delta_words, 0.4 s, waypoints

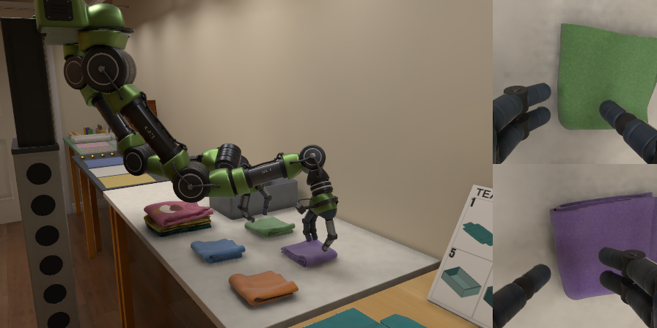R 195 468 1105, -8 99 14, -47 -16 87, 42, tips 0 -30 145, 12 29 147, -12 29 147. L 25 464 1340, 14 99 9, 83 -16 53, 42, tips 0 30 146, 12 -29 147, -12 -29 147. Base. Camera 538, -1 21 98, 100 3 0

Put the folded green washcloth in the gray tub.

R right 1 down 43 away 2 ccw 1 close 1t500500500i500500500m500500500 L right 2 down 49 away 4 tipaway 0 open 1t500500500i500501500m500500500 B500500500
